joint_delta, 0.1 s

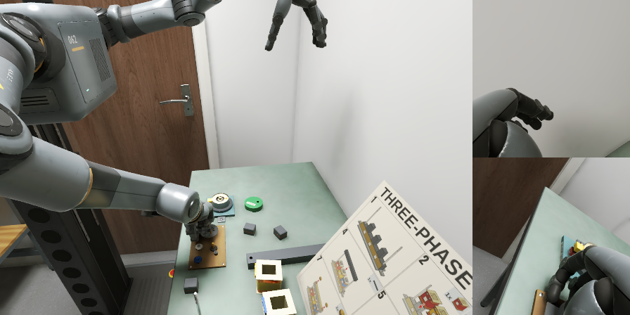R joints 40 76 -96 120 56 -11 -13, 355 -183 10, 0 0 -100, 27 96 0, 6, tips 18 30 108, 25 61 109, 6 44 75, -13 40 67. L joints 95 21 -50 62 -127 92 -128, 631 -109 485, 0 -1 -100, -100 0 0, 96, tips 17 13 122, 29 -106 123, 6 -107 125, -18 -107 121. Torso joints 771. Camera 450 -728 550, 4 87 -49, 100 -8 -6

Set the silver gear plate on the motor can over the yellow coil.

R500500500500500500500496t500502500i500495500m500500500r500500499
